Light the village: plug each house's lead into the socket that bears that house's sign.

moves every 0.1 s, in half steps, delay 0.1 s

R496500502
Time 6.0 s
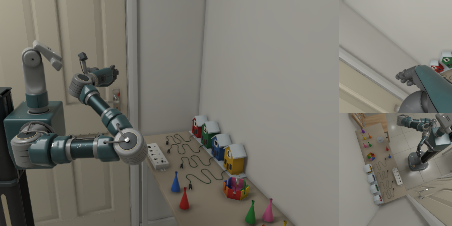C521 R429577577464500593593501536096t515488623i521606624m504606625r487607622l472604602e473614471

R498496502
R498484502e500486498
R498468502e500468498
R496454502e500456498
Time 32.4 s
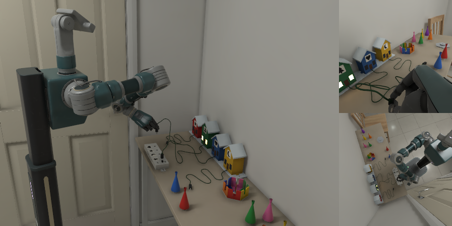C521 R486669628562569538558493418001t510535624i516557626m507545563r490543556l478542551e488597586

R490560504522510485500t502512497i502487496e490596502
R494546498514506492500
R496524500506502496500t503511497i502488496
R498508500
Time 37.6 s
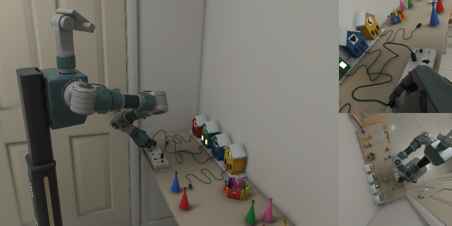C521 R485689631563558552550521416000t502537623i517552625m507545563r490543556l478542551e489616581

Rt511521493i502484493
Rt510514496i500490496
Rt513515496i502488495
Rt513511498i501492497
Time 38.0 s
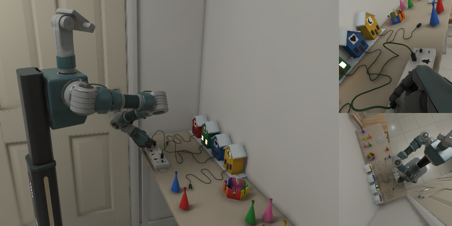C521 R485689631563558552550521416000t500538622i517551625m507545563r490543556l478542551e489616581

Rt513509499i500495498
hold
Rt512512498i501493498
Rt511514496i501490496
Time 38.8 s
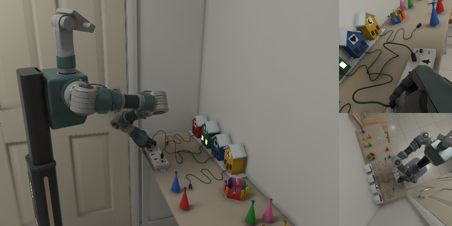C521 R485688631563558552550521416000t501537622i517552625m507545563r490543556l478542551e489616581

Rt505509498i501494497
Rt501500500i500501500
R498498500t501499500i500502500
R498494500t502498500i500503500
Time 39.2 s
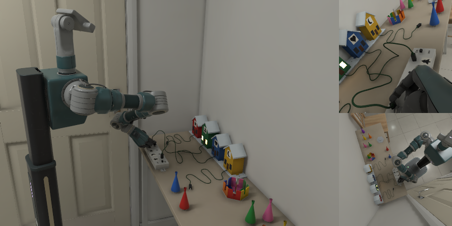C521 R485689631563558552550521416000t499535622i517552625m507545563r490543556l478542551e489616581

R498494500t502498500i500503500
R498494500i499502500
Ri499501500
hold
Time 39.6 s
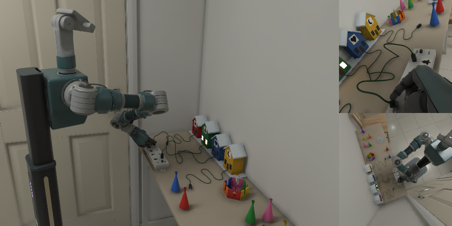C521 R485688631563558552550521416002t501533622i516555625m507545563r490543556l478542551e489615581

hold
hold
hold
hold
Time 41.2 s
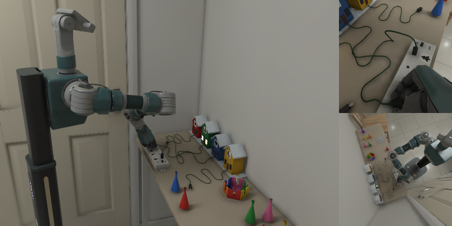C521 R485692631531580551542537417009t506528623i516560624m507544566r490542558l478541553e498612568

Rt506500501i499507501m500500504r500499505l501500503
Rt504501500i499507501m499501504r500499503l500500503
Ri499507502m499500502r500500502l501498503
Ri498508502m500500502r500500502l501499503
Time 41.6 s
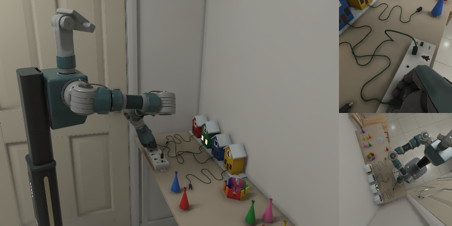C521 R485692631531580551542537417011t514528624i516563625m506544572r490540564l479539558e498612567

Rm500500502
Ri498508501m500500502r500500501l500500501
Ri498509501
R498502498
R498494500494498502500i498510502
R500488500488494506500
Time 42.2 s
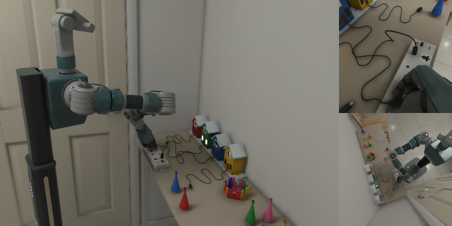C521 R485691631530581550542536417013t515528624i515567625m506544574r490540566l479539560e498611568

R500484502482488513500
R502482504477486517500
R500482504475484519500i501496499
R500484504475484517500i501494499
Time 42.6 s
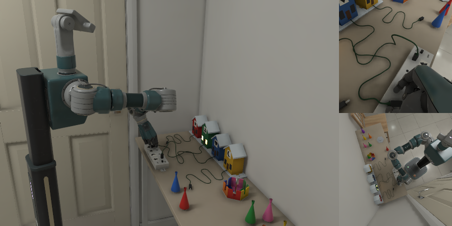C521 R485688631516591539546528416016t515528624i514572626m506544574r490540566l479539560e498607568

R500486504473484517500i501494499
R502486504473484517500
R500486504473482519500
R500486504475482519500
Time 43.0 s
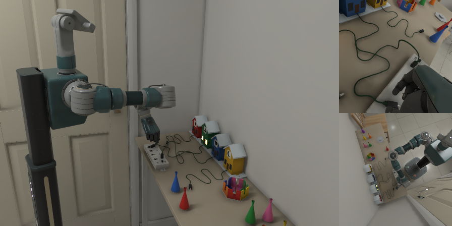C521 R485686631499598520554518418013t515527624i515567625m506544574r490540566l479539560e497605572

R500486504475484517500
R500488506473484517500
R500490506473484517500
R500492506473484517500
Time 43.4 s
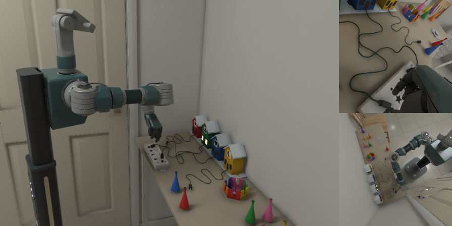C521 R485683631485599500562509422013t515527624i515567625m506544574r490540566l479539560e494604577

R500494504473484517500
R498496504475484517500
R498500504475482517500
R500502504473482517500e469524537
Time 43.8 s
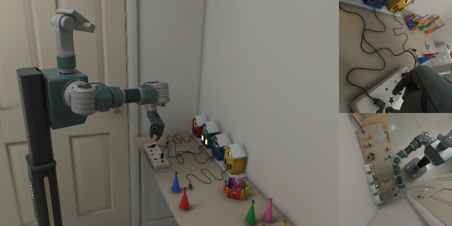C521 R485683631473594478571503429013t515527624i515567625m506544574r490540566l479539560e489606584

R500502504473484517500e467530535
R498502504475484517500
R498502504480486513500
R498500502486490508500e475500527
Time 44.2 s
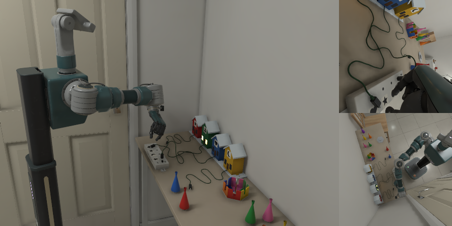C521 R485683631466584458578500438013t515527624i515567625m506544574r490540566l479539560e483611591

R498500500492496504500
R498498500
hold
hold
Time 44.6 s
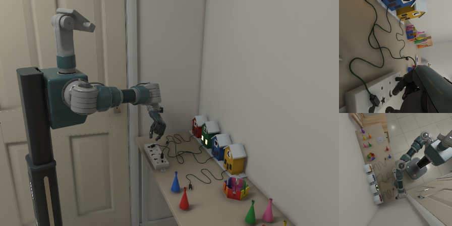C521 R485683631465582454579500439013t515527624i515567625m506544574r490540566l479539560e481610593

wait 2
R500508500502502500500
R500520502502504500500
R500534502502508500500e488536502
R498540500502510500500e486546504
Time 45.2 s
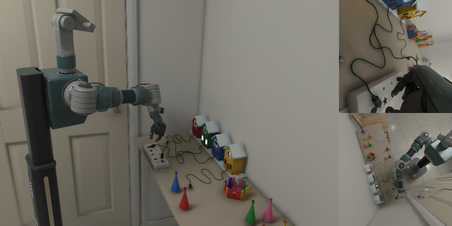C521 R485686632464582456578500437013t515527624i515567625m506544574r490540566l479539560e480614593

R496538498500508500500e484542503
R496530498500504498500e484532503
R496520498e490522500
R498512498e492514502
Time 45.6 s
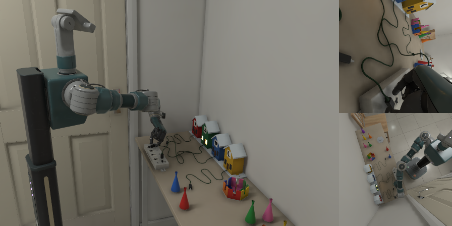C521 R485693632462582458575500433013t515527624i515567625m506544574r490540566l479539560e477620593

hold
hold
Rt501500500
Rt502502500i501497500
Rt502507499i502492499m500500498r500501498l500500498
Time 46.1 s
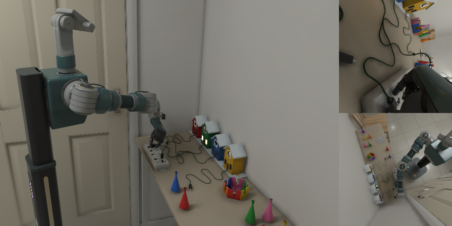C521 R485694632462582458575500433013t514527624i515566625m506544574r490540566l479539560e477621593

R498504498502502500500t502511497i502488497m500500497r500500497l501500497
R496502498t502512497i502487496m500500497r500500497
Rt502514496i503484495m500500497r500500497l501501497
R496500500t501513496i502486495m500500497r500500497
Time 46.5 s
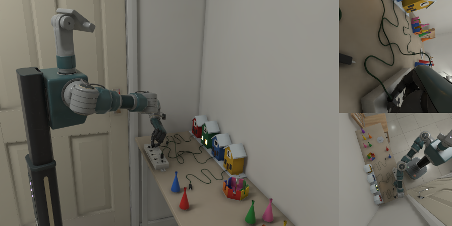C521 R485694632462583458574500433000t515536622i516559624m506543570r490540562l479539556e477621593

R496492498502502498500i502486495m500500497r500500497l500500498
R496486498506502496500t502513496i503485495m500500497r500500497l500500498
R496482496512502486500t501511496i502488496m500500497l500500498
R496484494519504475500t501506499i501494499m500500497r500501497l500501498
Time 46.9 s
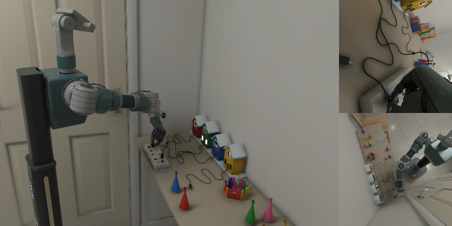C521 R485692632466586462573499432000t515536623i517558624m506544566r490540559l479540553e481619590

R494486494523506473500t501504499i500496499m500500497l500501498
R494486494523506473500i500495498m500501498
R492488494523506471500i500495498m500501498r499501499l500501499e523466481
R494488494523506471500t501506498i501494498m500501499e518458491
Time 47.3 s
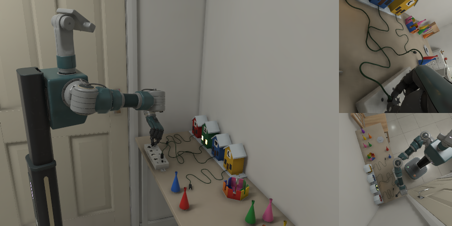C521 R485689631484597480570496428002t515535623i516559624m507545563r490541556l478541551e488613584

R494488494521506473500i501494499r500502499e514464492
R494490494521506473500e512482488
R494490494523506471500
R494490496523506471500i501493498
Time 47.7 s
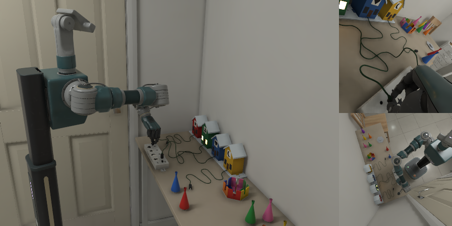C521 R485687631504600497566495425002t516536623i516559625m507545563r490543556l478542551e491607582

R492492496521504471500
R492492496521504471500
R494492494523506471500
R494492494523506471500
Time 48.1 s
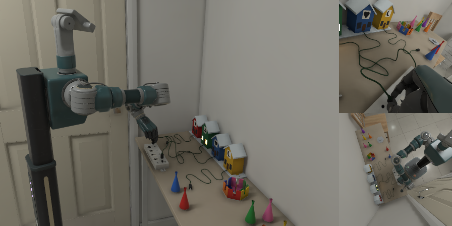C521 R484685630525596513561494421002t516536623i516559625m507545563r490543556l478542551e491606581

R494492496523506471500
R494494496523506471500
R494494496521504471500
R494494496521504471500
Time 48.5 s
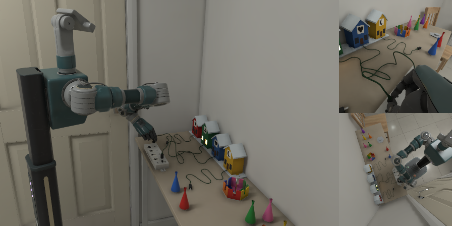C521 R484684630545585527557495418002t516536623i516559625m507545563r490543556l478542551e490607583

R494494496523506471500
R494496496523506471500
R494496496523506471500e488528508
R496496496521504473500
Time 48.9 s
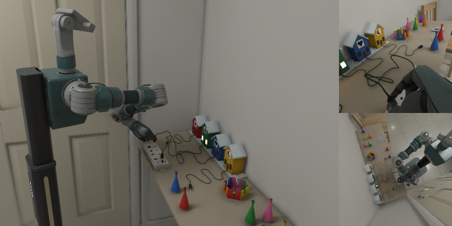C521 R484682630563568538553498415002t516536623i516559625m507545563r490543556l478542551e487611585

R498496496515504480500e488508512
R502496496510502488500
R502496498504502494500
R500498498e498494504
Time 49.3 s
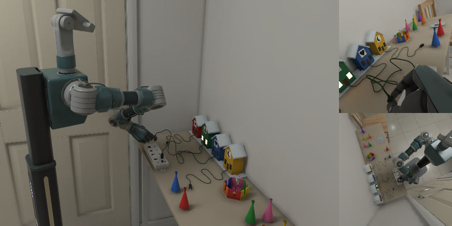C521 R485681629570557542551500414002t516536623i516559625m507545563r490543556l478542551e486612587

hold
hold
R494508504
R492518510498500496500
